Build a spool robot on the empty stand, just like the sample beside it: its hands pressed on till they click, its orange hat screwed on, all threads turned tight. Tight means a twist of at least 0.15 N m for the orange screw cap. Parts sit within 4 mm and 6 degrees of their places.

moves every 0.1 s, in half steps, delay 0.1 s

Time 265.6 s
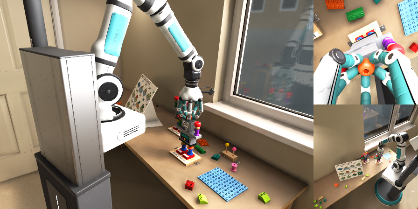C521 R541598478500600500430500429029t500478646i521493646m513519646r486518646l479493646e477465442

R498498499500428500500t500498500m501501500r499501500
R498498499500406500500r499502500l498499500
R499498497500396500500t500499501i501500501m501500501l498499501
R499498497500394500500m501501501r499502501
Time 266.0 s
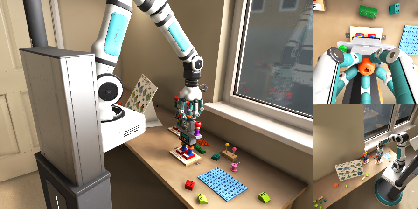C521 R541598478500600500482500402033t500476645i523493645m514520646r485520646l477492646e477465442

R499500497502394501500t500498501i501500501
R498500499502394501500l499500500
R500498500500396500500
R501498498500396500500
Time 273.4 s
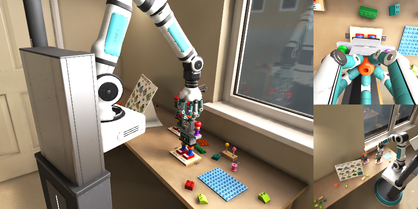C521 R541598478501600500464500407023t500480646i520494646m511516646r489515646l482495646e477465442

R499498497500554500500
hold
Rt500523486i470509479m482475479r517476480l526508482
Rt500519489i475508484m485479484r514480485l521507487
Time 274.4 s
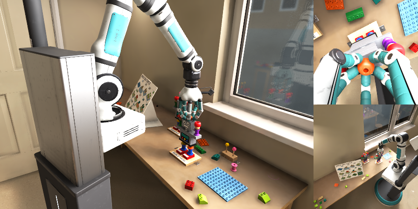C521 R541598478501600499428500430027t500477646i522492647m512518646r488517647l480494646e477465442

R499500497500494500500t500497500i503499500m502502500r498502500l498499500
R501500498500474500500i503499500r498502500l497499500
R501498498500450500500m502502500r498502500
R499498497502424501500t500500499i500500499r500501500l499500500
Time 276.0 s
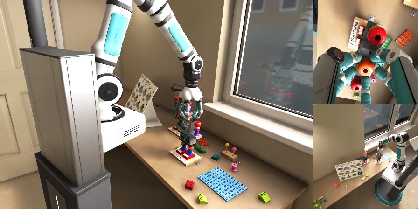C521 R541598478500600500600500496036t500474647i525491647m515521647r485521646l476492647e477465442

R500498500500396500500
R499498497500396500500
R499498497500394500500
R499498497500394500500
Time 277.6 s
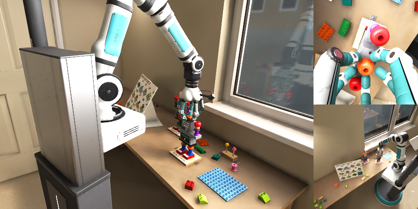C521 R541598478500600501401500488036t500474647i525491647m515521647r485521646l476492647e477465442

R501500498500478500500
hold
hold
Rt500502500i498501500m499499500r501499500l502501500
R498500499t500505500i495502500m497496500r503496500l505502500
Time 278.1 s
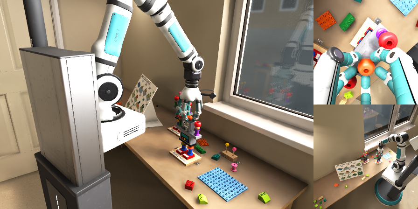C521 R542598478500600500404500470036t500474647i525491647m515521647r485521646l476492647e477465442

Rt500505500l505502500
Rt500505500i495502500m497496500r503496500l505502500
Rt500501500i499500500m499499500r503496500l506502500
R499500497500504500500t500505497i492502496m495494496r504495497l507502496
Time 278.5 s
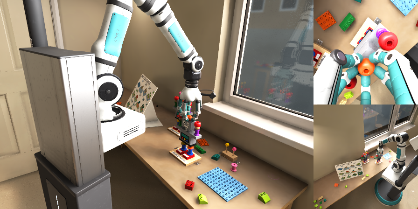C521 R541598478500600500404500471028t500478647i522493648m513518647r487517647l480494647e477465442

R499498497500526500500t500515491i479507487m487482487r512484488l520506487
R499498497500550500500t500524485i468511477m481474478r518475478l530510477
R499496497500576500500t500519489i474509483m484479484r514480484l525508483
R498496499500596500500t500518490l524507484
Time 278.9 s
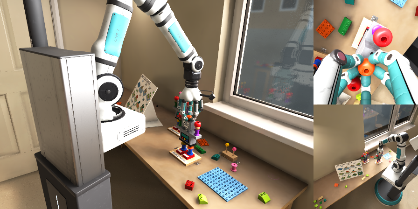C521 R541599478500600500400500497024t500480646i520494646m512517646r489516646l482494646e477465442

R500496500500604500500t500520489i471509481m483476482r515478483l527508482
R500496500500604500500t500523486i467510476m481473477r518474478l531509477
R499498497500606500500t500525484i466510474m480471475r519473476l532510475
R499498497500606500500i466510475
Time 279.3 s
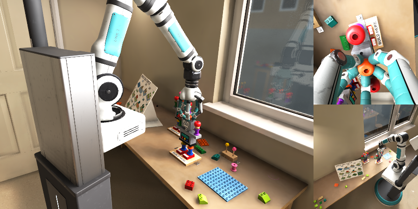C521 R541598478500600500427500568024t500480646i520494646m512517646r489515646l482494646e477465442

R498498499502606501500
R498496499502606501500
R499496497500606500500
R501498498500604500500
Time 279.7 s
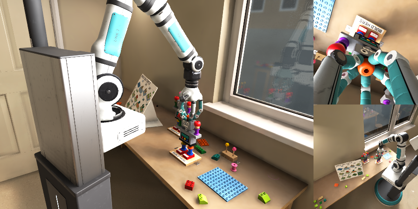C521 R541598478500600500498500600023t500480646i520494646m512516646r489515645l482494646e477465442

R500498500500604500500
R498498499500606500500
R498498499502606501500
R499498497502606501500
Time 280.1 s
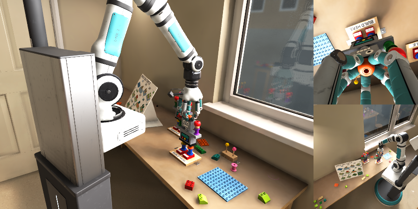C521 R541598478500600500563500578023t500480646i520494646m512516646r489515645l482494646e477465442

R499498497500606500500
R498498499500606500500
R498498499500606500500
R499498497500604500500
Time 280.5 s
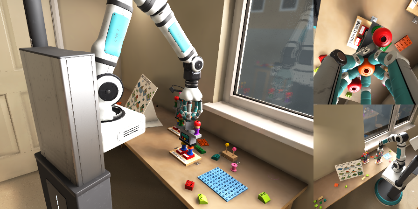C521 R541599478500600500600500499023t500480646i520494646m512516646r489515645l482495646e477465442

R501496498500604500500
R499496497500606500500
R498498499500602500500
R498498499500578500500l532509476
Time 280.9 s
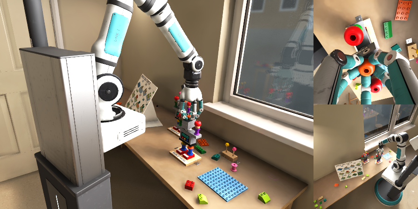C521 R541598478500600500569500428023t500480646i520494646m512516646r489515645l482495646e478465442

R499498497500552500500
R499498497500542500500t500522487i469510478m481474479r517475480l529507480
R498498499500540500500t500525484i467512474m479473475r518473476l533507476
R498498499500540500500r517472476l533505476
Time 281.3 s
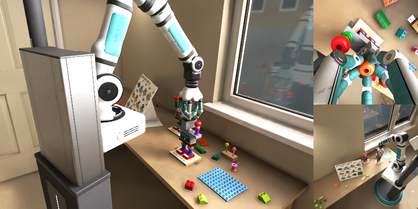C521 R541599478500600500535500406024t500480646i519491646m514515646r491517645l482496646e478465442

R499498497502540501500m477474475r516471476l533504476
R501498498502540501500i468515475m476475476r515471477l533503477
R501498498500540500500i468516475m475476476r514470477l533502476
R499498497500540500500
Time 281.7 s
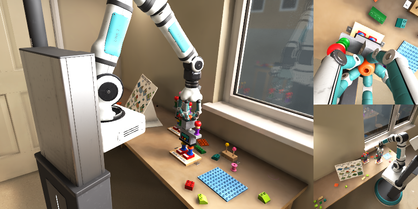C521 R541599478500600501505501400023t500480646i519490646m515514645r492517645l482497645e478465442

R498498499500540500500i469518475m474477476r513470477l534501477
R501498498500540500500
R501498498500538500500t501524484i469519475m473477475r511469476l534500476
R501498498500530500500
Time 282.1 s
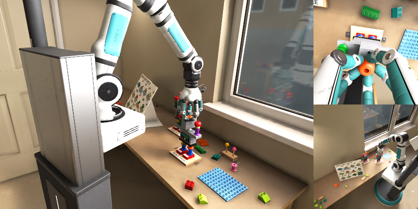C521 R541599478500600500477501403024t500480646i518490646m516513646r493518645l482497645e477465442

R499498497500486500500t501524485i470521475m470479476r510468477l534498477
hold
hold
hold
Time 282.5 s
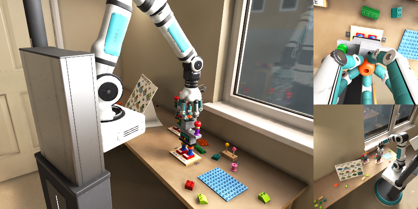C521 R541599478501600500481500402023t500481646i519491646m514515646r491517645l483494646e477465442

Rt501524485i469520474m472478475r512468476l533502476
R500500500t501513493i482509489m486486490r508483490l518502490
Rt500499500i499500500m500499500r501500500l501500500
Ri501500500m500501500r500501500l500499500
R501502498l500499500
Rt500500499i500501499m499501499r499499499l500499499
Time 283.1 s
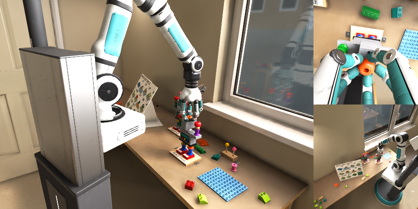C521 R541599478500600500480500402027t500478646i520490647m516515647r491519646l481494647e477465442

Rt500499499i501501499r499500499
Rt500495500i505500500m502504500r496503500l496497500
Rt500493500i507500500m502506500r493504500l493496500
Rt500495500i505500500m501506500l492496500
Rt500498501i502501501r496502501l492497501
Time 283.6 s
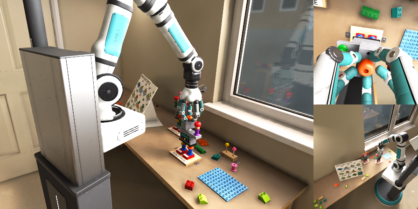C521 R541599478500600500480500402037t500473646i525490646m517520646r486522646l476492646e478465442

Rm499501501l498500501
hold
Ri501501500m499500500
hold
Rt500502500i499502500m498498500r500499500l502501500
Rt500505500i496502500m497496500r502496500l505502500
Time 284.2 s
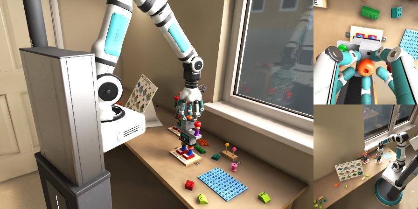C521 R541599478500600500480500402040t500472647i526491646m516522646r484523646l473491647e478465442

Rt500505500l505502500
R499502497t500500499i500499500m497496500r503496500l506502500
R499502497t500499499i502499500r501499500l506502500
Rt500502499i499500500m499499499l501501499
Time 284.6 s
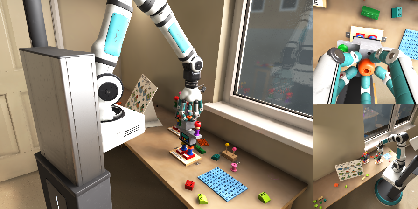C521 R541599478500600500480500402033t500474647i524492646m514519647r486519646l478492647e478465442

Rt500512496i486505494m491489493r508490494l514505492
Rt500522489i473509484m484478483r515479484l526509482
Rt500525485i467511476m479472475r519473477l534512474
Rt500516491i475508484m484477482r514481485l528511481
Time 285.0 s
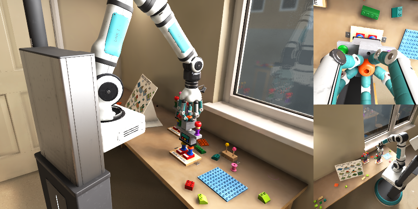C521 R541599478500600500480500402024t500481644i520493645m512517646r488516644l479491647e478465442

Rt500513493i479507487m485479485r512483488l525511484
hold
Rl524512483
hold
R499498497500498500500
R499498497500484500500
R501498498501466498500i479508487m486479484r513483488l524513483
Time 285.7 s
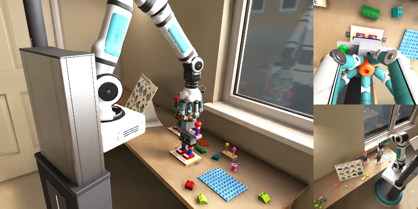C521 R541599478500600500482500402024t500481645i520493645m512518646r488516644l480491647e478465442

R501498498501444498500t500515492i477508486m485477483r514482487l525515482
R499498497500428500500t500517490i474507483m485474480r518481483l528519478
R499498497500416500500t500519488i471505480m486470477r522480480l530524474
R499498497500408500500t500520488i470501480m488466476r525480479l528529473
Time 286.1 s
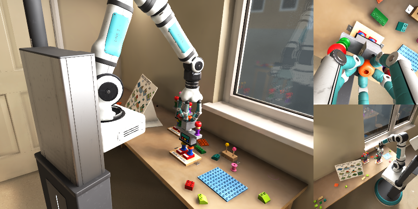C521 R542599478500600501526501403025t500482644i520500644m506521645r483512644l483484646e478465442

R499498497500406500500t500519488i469497480m492464476r528483479l525535473
R498498496500406500500i469492481m496460475r531485479l520540474
R499498497501410498500i469492480m497463477r532485478l515534480
R501498498501418498500t499516490i470491482m497465479r530487481l512534483
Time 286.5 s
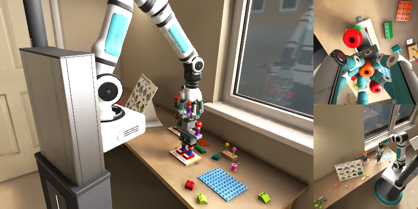C521 R541599478499600500581501442023t500483644i520500645m508520645r484512644l487489643e478465442

R501500498500436500500t499512493i472495485m493471483r522488486l510525488
R501502498500456500500t500515491i472510481m479475479r511480486l521489490
R501500498500476500500i485517488m475484482r499477489l514482496
R500500500t500516490i484520487m472484481r497475489l515484495
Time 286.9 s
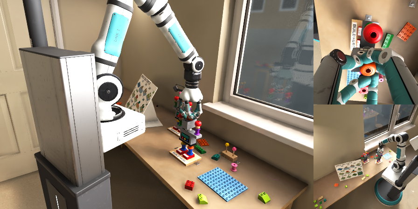C521 R542599477499600501598501481026t500481644i512483643m522508644r503520641l491514635e478465442

Rt500519488i481523483m470482478r498473486l518485491
Rt500521487i479525482m470481477r499471485l522486489
Ri480526482r500471484l523486487
Ri480527481m471481477r499470483l524486486
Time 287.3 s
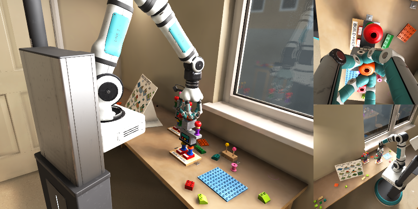C521 R542599477499600500599501483024t500481644i513484643m519510645r499519642l488513637e478465442

Rt500514492i483515487m481484486r500479490l518492491
Rt500503498i496504498m495496497r500495498l505498498
R498500499t500499500i500499500m501500500r501500500l501500500
Ri501500500r500501500l499500500
R500498500t500499500m500500499
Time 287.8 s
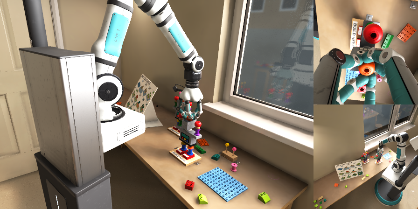C521 R542599477500600500599500483027t500479645i514483644m520512645r498520643l488513637e478465442

Ri501501499m500500499r499500499
R500500500500498500500t500499499m500501499l499499500
R498500499500486500500l499499500
R498500499500476500500i501500500
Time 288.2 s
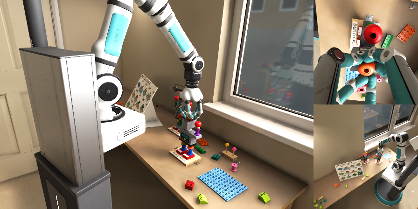C521 R542599478500600500599501485029t500478644i515483643m520512645r498522643l486513637e478465442

R498498499500474500500
R500498500500476500500t500501501
R500498500
R498498499500496500500
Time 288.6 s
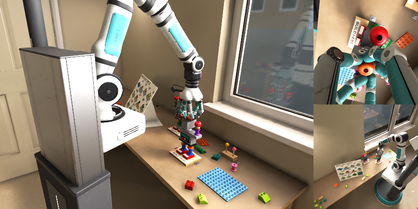C521 R542599478500600500600500503030t500478644i516483643m520513644r497522643l486512637e478465442

Rt500501500r500499500
hold
Rt500499500i501499501m501501501r499500500l499499501
Rt500493500i508501502m502507501r493504502l489490505
R501496498t500489501i512504503m501511502r489508503l482481508
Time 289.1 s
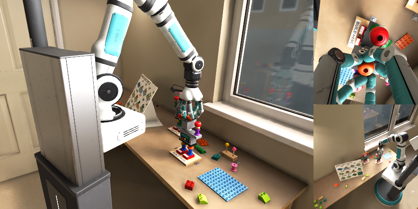C521 R542598478500600500600500503030t500478645i517483644m521513645r497522643l485512638e478465442

R501494498i512505502m499511501r486505503l479479508
R498494499t500495501i508504501r490502502l487483505
R498494499i505503501m499504501l497493502
hold
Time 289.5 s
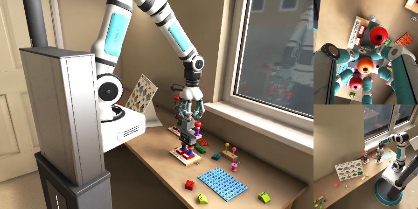C521 R542598478500600500600500503048t500468646i529488646m520525646r483527646l466490646e477465442

Rr499500500l503501500
Rr499500500
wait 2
R499500497500498500500t500502500i498501500m497497499r501498500l502501500
R499504497500496500500t500504500i495502500m496495499r503496500l504501500
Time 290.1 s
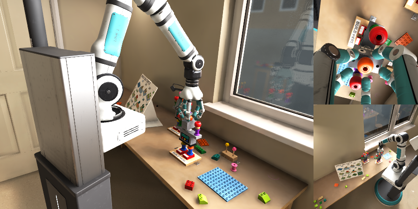C521 R542597478500600500600500503049t500467646i531490647m520526647r481526646l469490646e477465442

R499506497t500504500l504501500
R500504500t500504500i496502500m497497500r503496500l504501500
R500504500t500502500i496501499m498498499r502497499l503501499
Rt500510496i485505493m491488494r509488494l514505494
